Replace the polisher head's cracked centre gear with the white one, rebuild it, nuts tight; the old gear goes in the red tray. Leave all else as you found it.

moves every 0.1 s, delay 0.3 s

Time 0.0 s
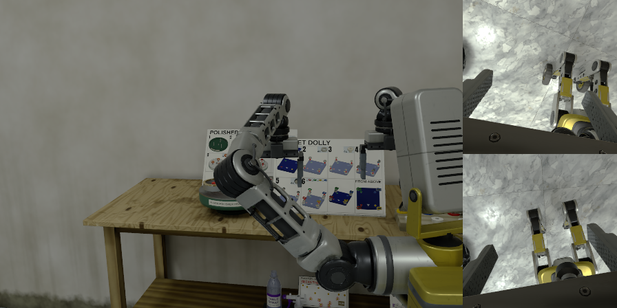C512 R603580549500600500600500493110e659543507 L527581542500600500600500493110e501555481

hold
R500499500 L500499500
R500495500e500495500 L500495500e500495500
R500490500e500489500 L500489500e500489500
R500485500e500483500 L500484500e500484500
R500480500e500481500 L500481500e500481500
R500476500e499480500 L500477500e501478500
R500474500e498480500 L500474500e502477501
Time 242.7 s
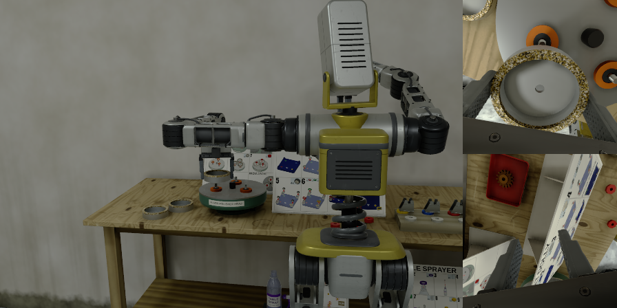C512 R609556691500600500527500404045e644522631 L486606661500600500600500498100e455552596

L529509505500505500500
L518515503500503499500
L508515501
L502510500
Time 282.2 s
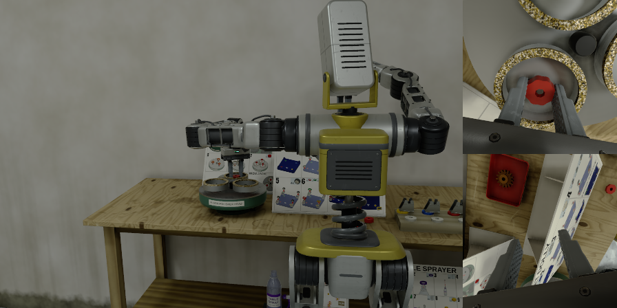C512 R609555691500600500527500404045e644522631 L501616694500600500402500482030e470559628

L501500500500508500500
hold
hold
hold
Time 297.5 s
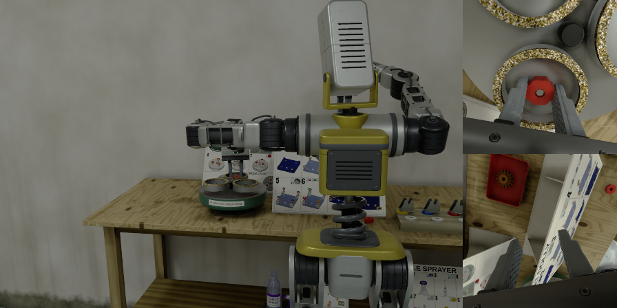C512 R609555691500600500527500404045e644522631 L501617694500600500400500499030e470559628

L500500500500501500500
hold
hold
L500493500500496500500
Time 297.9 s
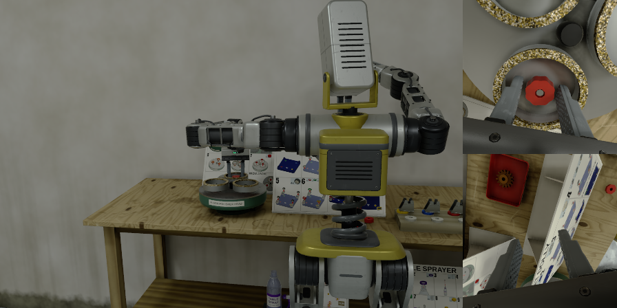C512 R609555691500600500527500404045e644522631 L501617694500600500400500500041e470559628

L501485499500491500500
L506480495500487500500
L513479490500484500500
L525484482500483500500
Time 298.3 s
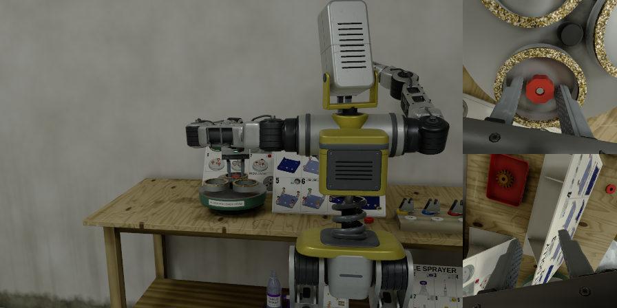C512 R609555691500600500527500404045e644522631 L501615694500600500400500496041e470558628

L535492474499483500500
L540498470499483500500
L542500469500482500500
L543501468500482500500e504498506
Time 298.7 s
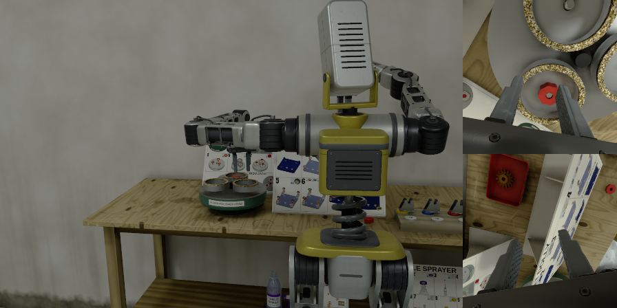C512 R609555691500600500527500404045e644522631 L509607687500600500404500473041e469556628

L543502468499483499500
L543504469499483499500
L543508469499482500500
L542510469500482500500
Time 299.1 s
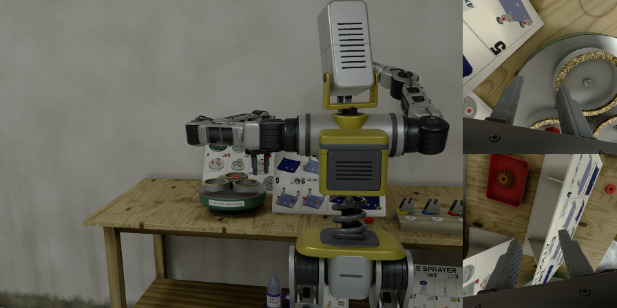C512 R609555691500600500527500404045e644522631 L527607673500600501414500449041e470557629

L541512469500482500500
L541513469500482499500
L542513469500482499500
L542513469499482500500
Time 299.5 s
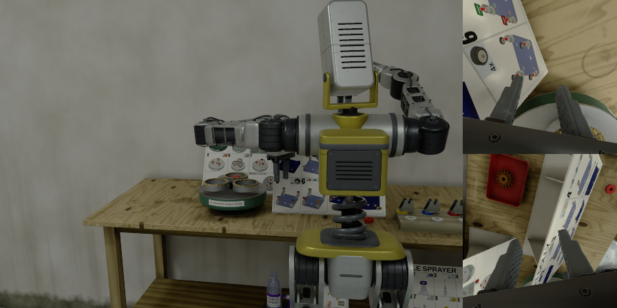C512 R609555691500600500527500404045e644522631 L544610661500600500428500430041e476559636

L541513469499482500500
L541513469500483499500e543513519
L541513470500483499500
L542513470500482500500
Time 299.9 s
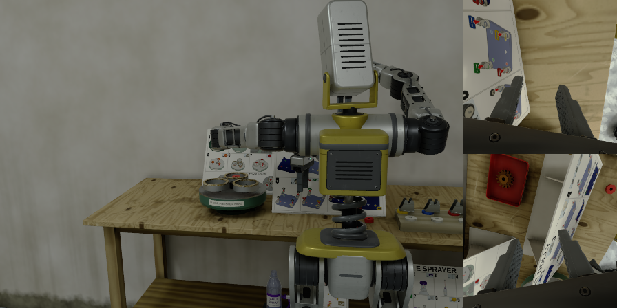C512 R609555691500600500527500404045e644522631 L564617646499600500453500412041e490564646

L542513469500482500500
L541513469500482500500
L540513469500482499500
L539514471500483499500
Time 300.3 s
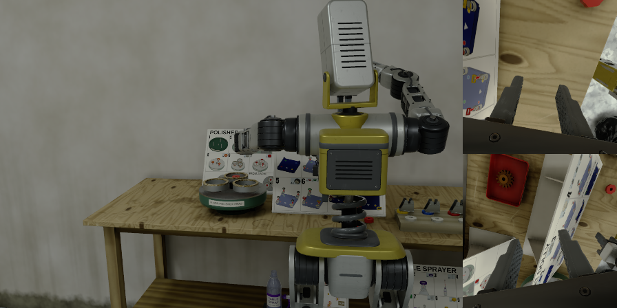C512 R609555691500600500527500404045e645522631 L580622634500600500474500403041e511571653

L535515474500484500500
L526516481500486500500
L515514489500490499500
L506508495499495499500
